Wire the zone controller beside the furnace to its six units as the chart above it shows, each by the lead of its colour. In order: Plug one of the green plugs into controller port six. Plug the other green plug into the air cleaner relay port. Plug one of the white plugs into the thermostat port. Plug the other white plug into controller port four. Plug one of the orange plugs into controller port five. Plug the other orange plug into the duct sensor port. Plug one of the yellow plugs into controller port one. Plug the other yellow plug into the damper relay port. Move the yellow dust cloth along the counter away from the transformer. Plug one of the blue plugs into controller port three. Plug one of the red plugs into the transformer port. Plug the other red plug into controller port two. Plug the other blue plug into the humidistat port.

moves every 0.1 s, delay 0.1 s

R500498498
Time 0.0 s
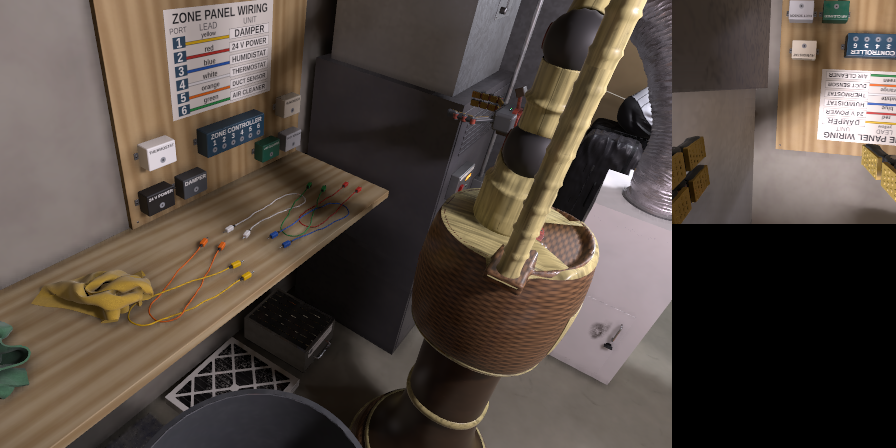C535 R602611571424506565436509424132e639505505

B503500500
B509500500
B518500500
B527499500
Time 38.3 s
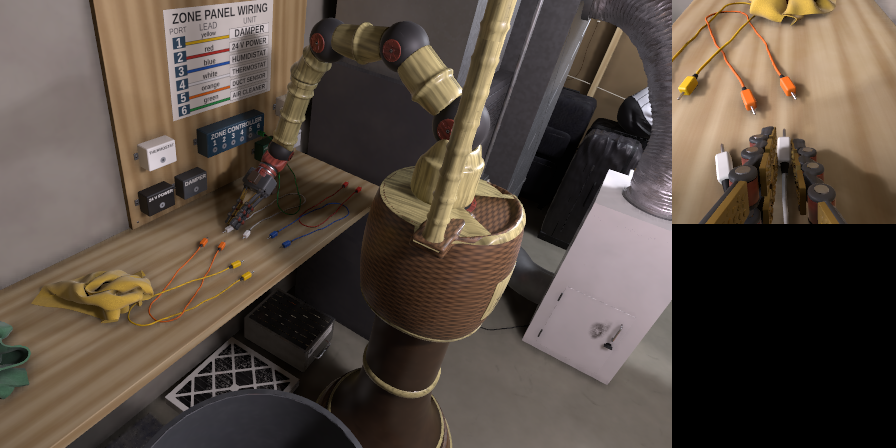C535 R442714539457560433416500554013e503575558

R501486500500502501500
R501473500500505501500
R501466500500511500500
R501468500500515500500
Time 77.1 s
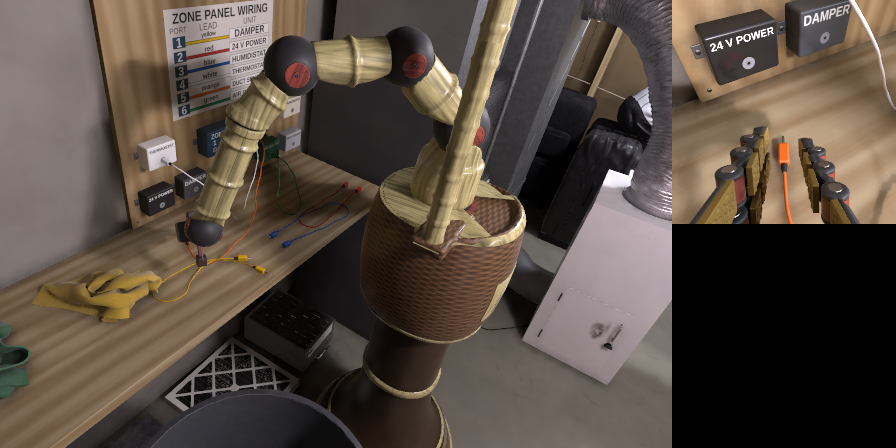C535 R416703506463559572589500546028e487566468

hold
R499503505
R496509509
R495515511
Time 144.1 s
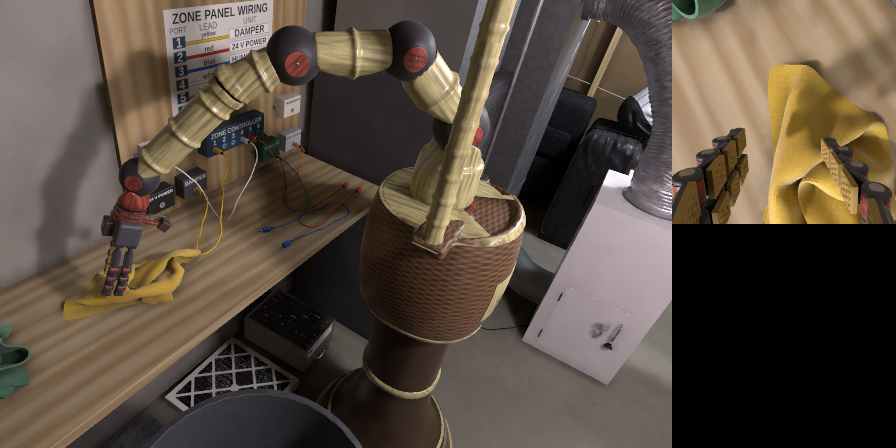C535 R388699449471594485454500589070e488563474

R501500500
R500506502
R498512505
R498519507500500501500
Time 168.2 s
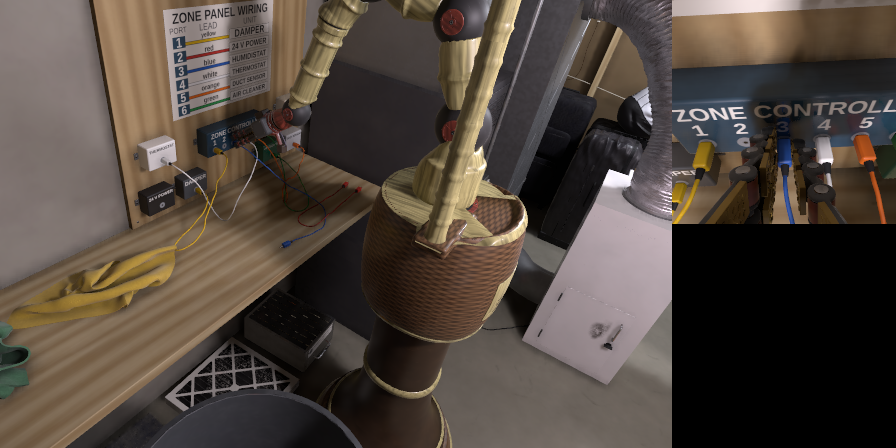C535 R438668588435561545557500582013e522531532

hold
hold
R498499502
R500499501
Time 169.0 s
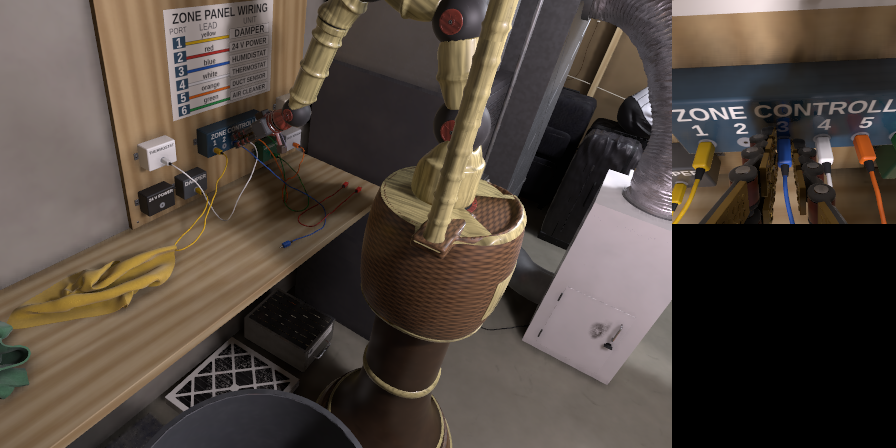C535 R438668588434561545557500582013e522531532

R502498499500500500515
hold
hold
hold
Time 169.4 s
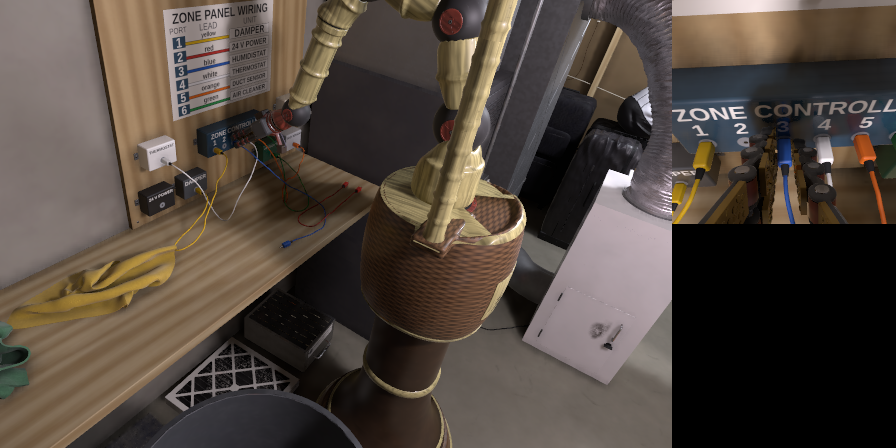C535 R438668588435561545557500582014e522531531

hold
hold
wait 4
R503498501
hold
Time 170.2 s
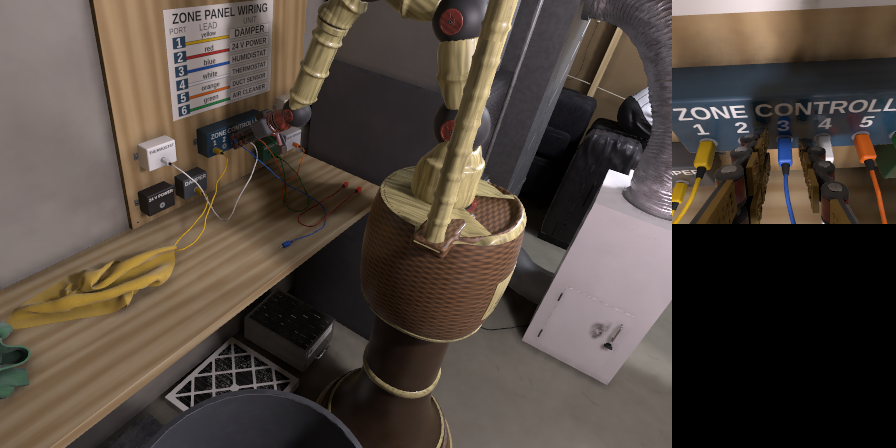C535 R438668588435561545557500582028e522531531

hold
hold
R512495493
R524492486500502500500
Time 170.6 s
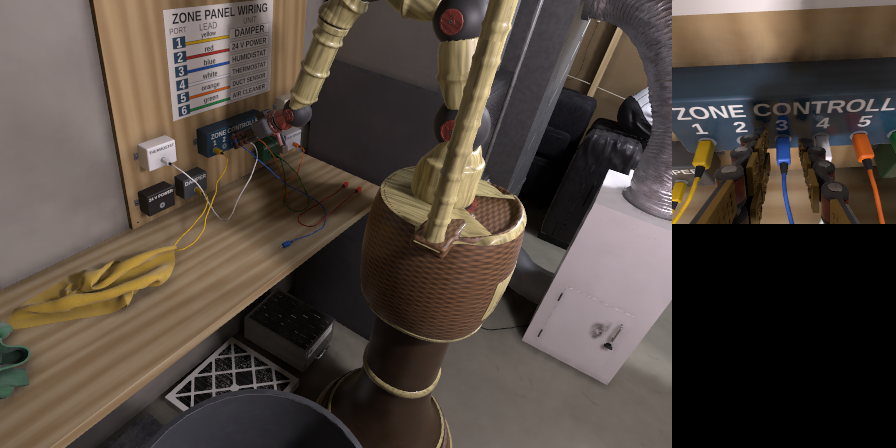C535 R438668588435561545557500582028e522531531

R536489480500508500500
R542487478500514500500
R544488477500517500500
R545491480500519500500
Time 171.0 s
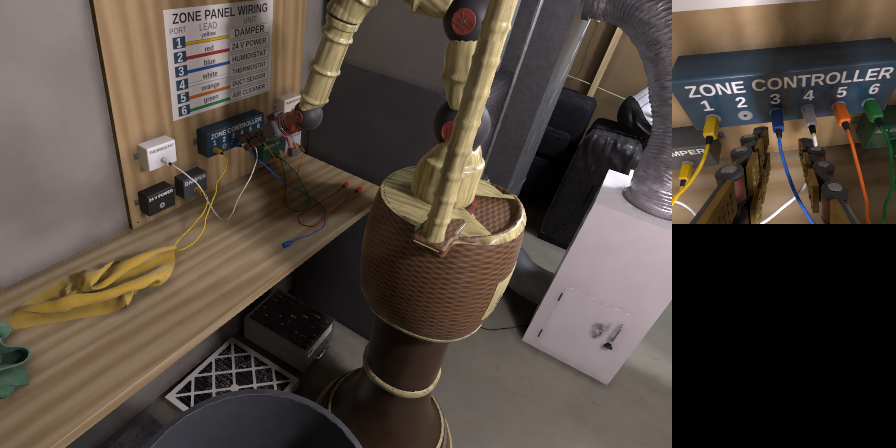C535 R451664580439561551565500576028e527524524

R546496487500519500500
R548500495500519500500
R549506506500520500500
R548511514500520499500
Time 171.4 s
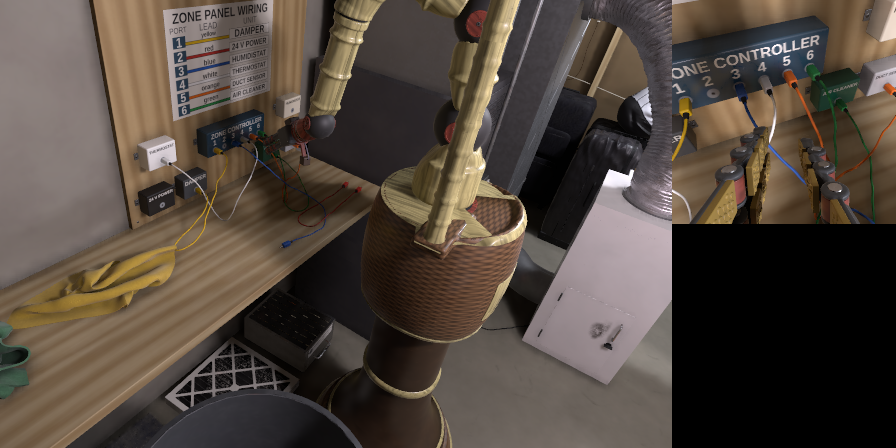C535 R469663572454560565582501557028e530520515

R544516520500520499500
R541518523500520499500
R541518525501519500500
R541518525501519500500
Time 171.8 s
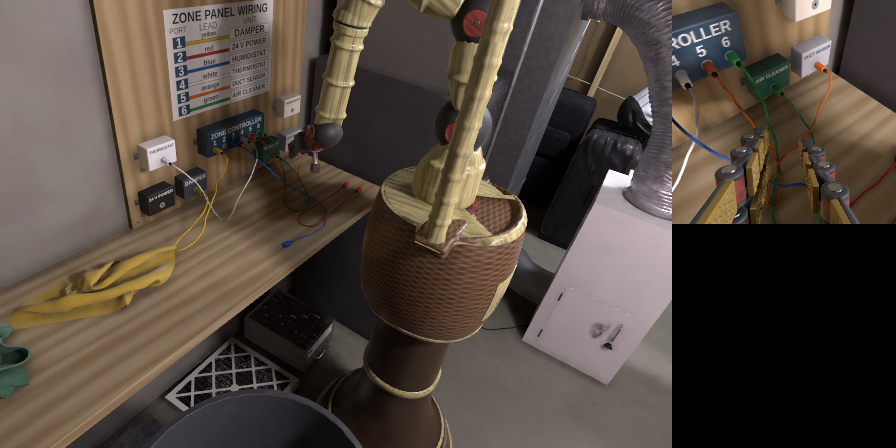C535 R487669579474561575595501532028e526524517

R541518525500520500500
R541518525500520500500
R541518525500519500500
R540518525500519500500
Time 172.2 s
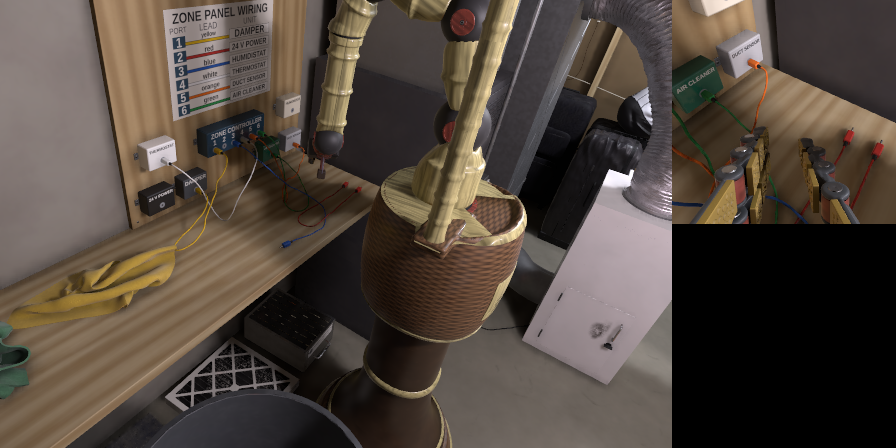C535 R504677589496561579600501505028e523531525

R540518525500520500500
R541519524500520499500
R540519524500519499500
R538521523500519500500
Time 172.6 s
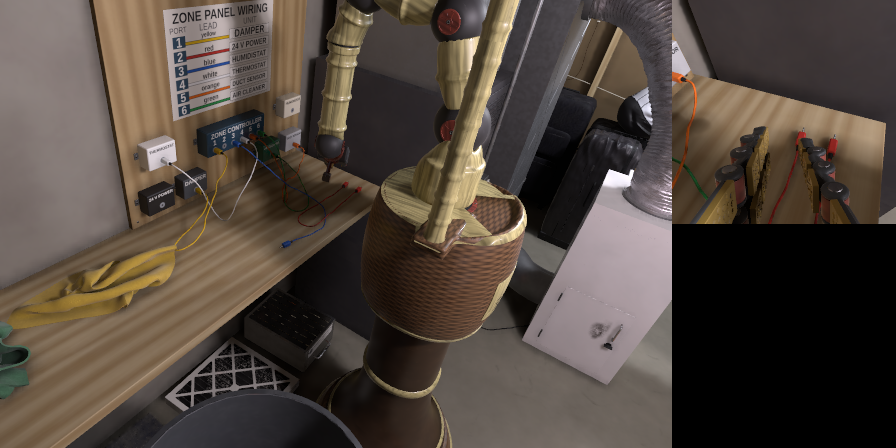C535 R521685598517561577597500478028e521539536

R535525521500519500500
R530529517500518500500
R519529510500514500500
R508525503500510500500
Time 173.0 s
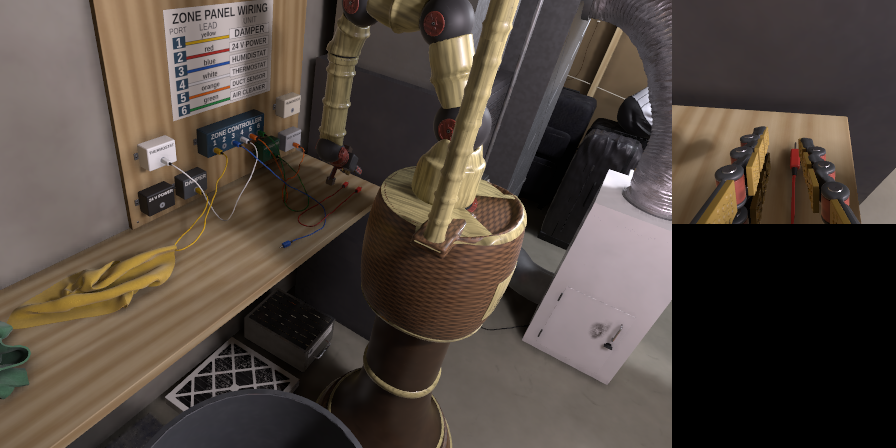C535 R534694606535561571590500456028e521549548

R502514500
R501504499
hold
hold
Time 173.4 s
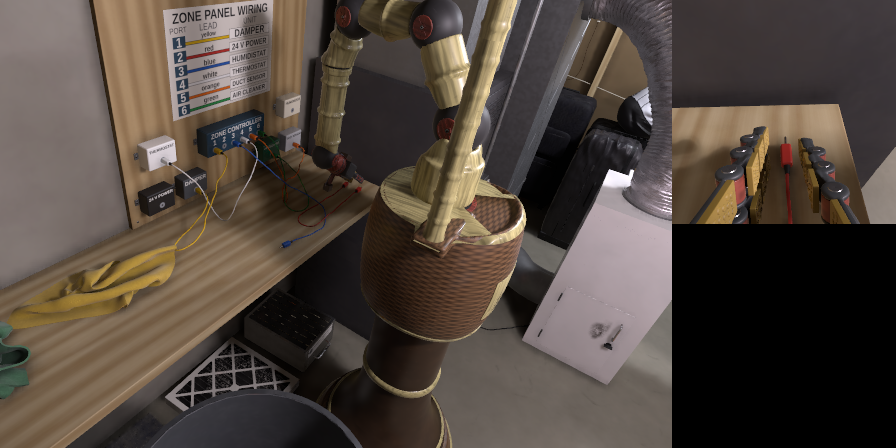C535 R538703608544561566584500445028e518556551

hold
hold
R499499500
R499499499
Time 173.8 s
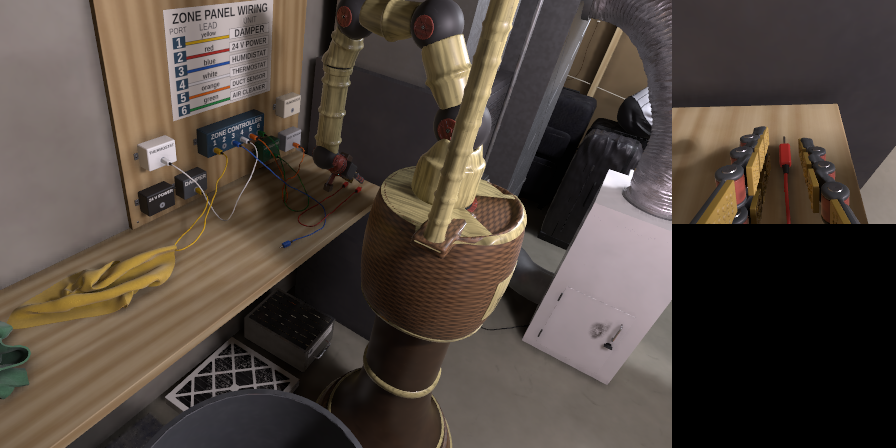C535 R538703607543561566584500445028e518556551

hold
hold
hold
R504504503
R506510507
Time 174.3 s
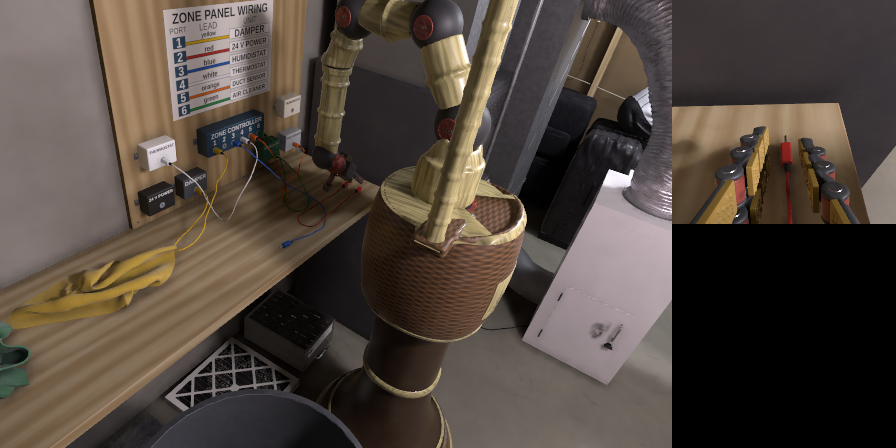C535 R537703607543561566584500445028e518556551

R508515509
R507515509501499501500
R505515505
R503513501
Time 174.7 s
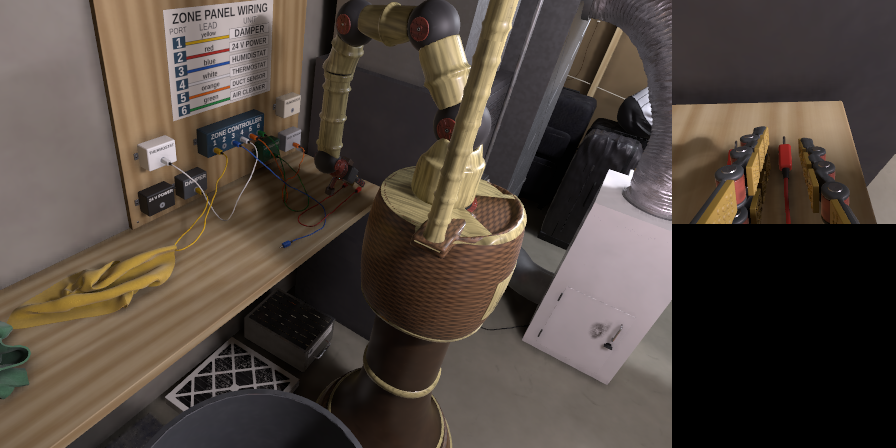C535 R540709611543561566584500446028e519562555

R502510499
R501506499
R500503499
hold
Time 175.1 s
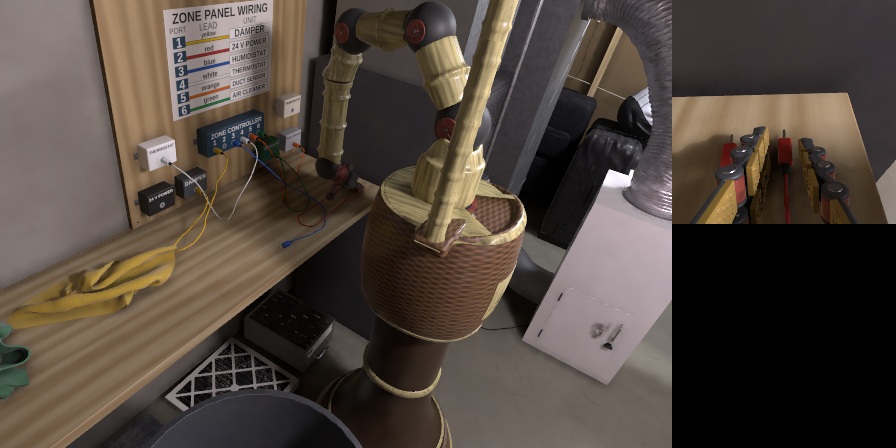C535 R541714611543561567584501446028e518567557

R501502499499500500472
hold
hold
hold
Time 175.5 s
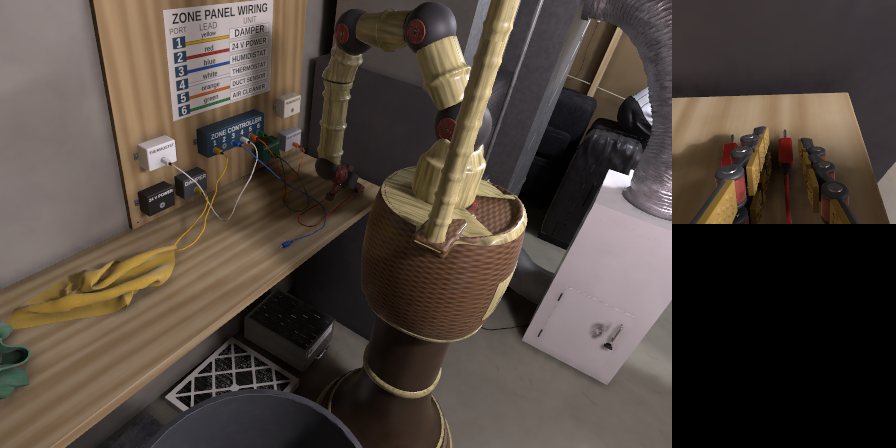C535 R540714611542560567584501446028e518567557

hold
R504501497
hold
hold
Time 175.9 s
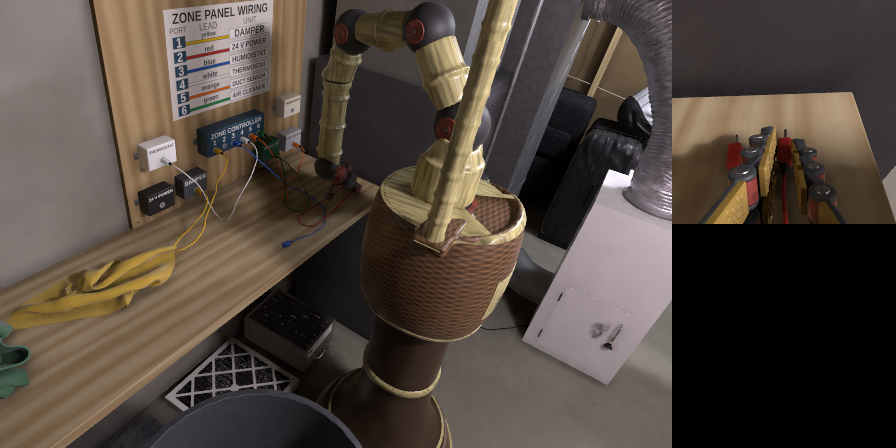C535 R540714612542560568584502446014e518567557

hold
hold
R503501498499500499500
hold
hold
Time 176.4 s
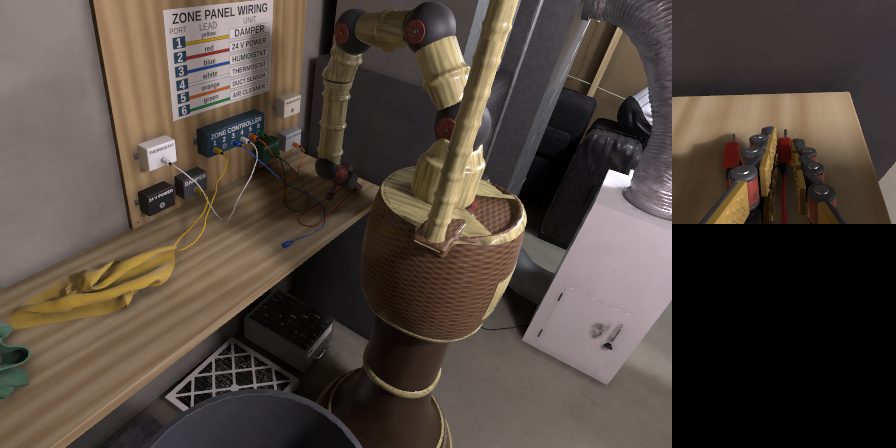C535 R540714611542561567584501446013e518567557

R502488498499499500500
R500473497499497500500
R496456498500494500500
R495449496500492499500
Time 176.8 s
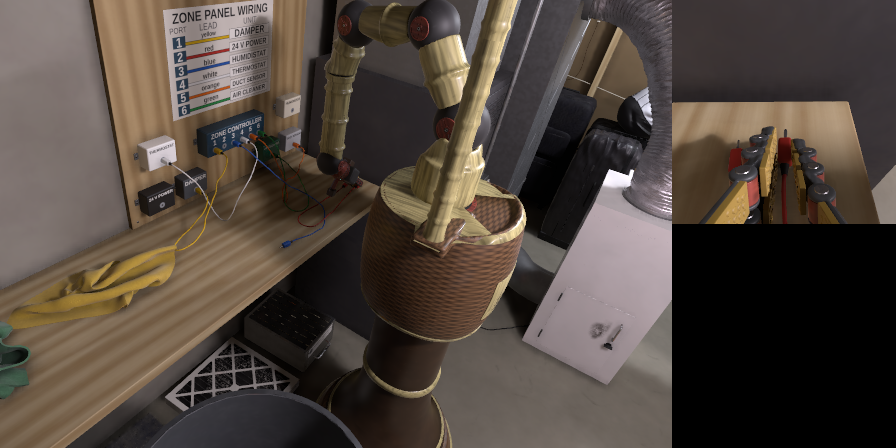C535 R540707611540561568586501449013e520562555

R490447492500490499500
R484451486500489500500
R475462477501488500500
R467473468501488499500
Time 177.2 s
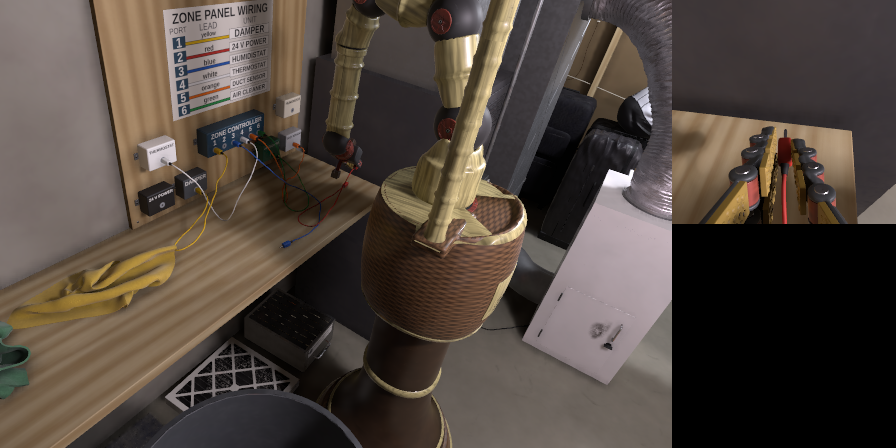C535 R534686607529562573593501463013e526542546

R463485462501488499500
R462493461500488500500
R462497460500488500500
R463497460499487500500
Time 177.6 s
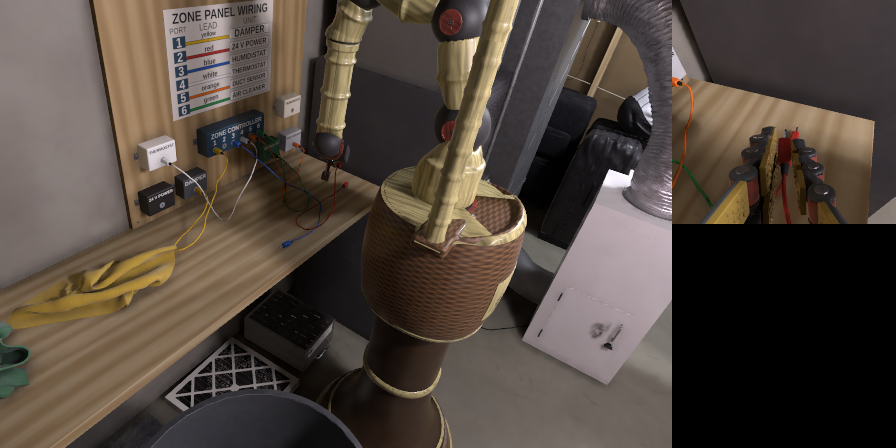C535 R518681592516561578598500480013e521535532

R463497459499487500500e489499465
R463497460500488501500e490500466
R462498460500488501500e489500467
R461497460499487500500e490499468
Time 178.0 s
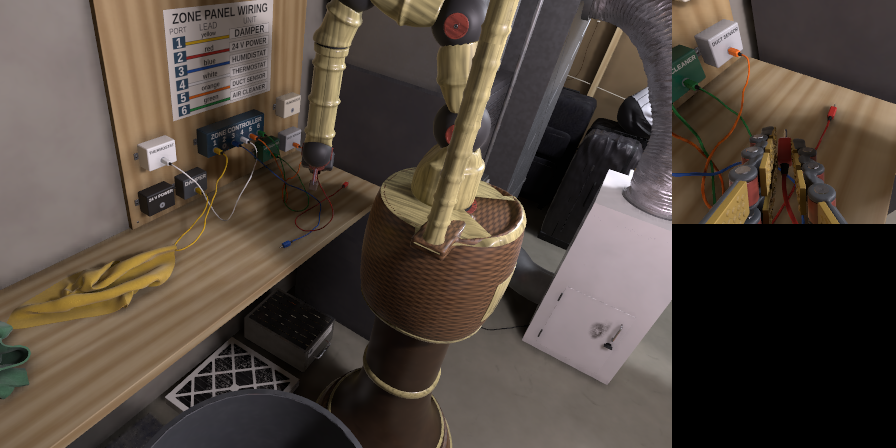C535 R503680578504560580600500495013e515534517

R461498460499487500500e491499469
R462498460499488501500e492500470
R463498460500488501500e493501471
R463497460500487500500e494501472
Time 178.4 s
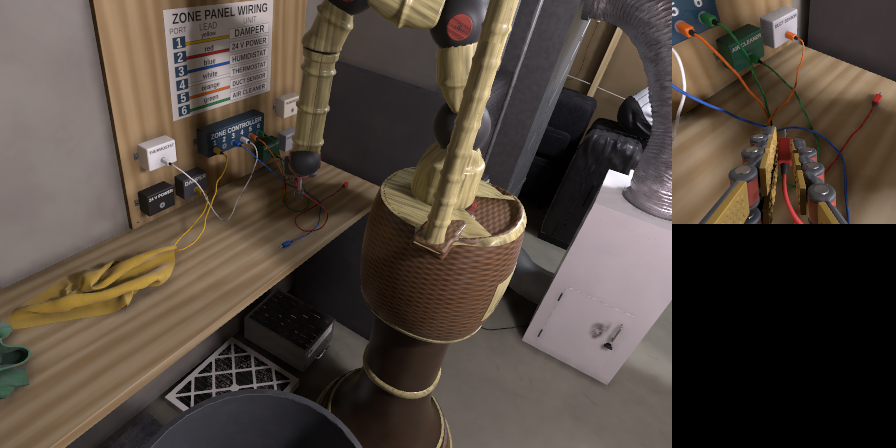C535 R484679560488561579599500515013e511534504

R463497459499487500500e495502474
R462497459499487500500e495500475
R462497460499487500500e495502477
R462497460500487500500e495503478
